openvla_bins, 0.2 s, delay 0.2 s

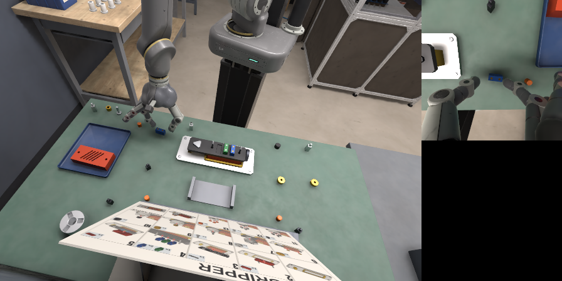R -182 -60 756, -12 69 71, -97 -24 7, 49, tips 0 -37 176, 30 124 157, 0 35 177, -30 122 159. Base. Camera 641, 9 -59 -80

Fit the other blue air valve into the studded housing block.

128 128 128 127 128 129 83 128 128 128 128 128 128 128 128 128 128 128 128 128 128 128
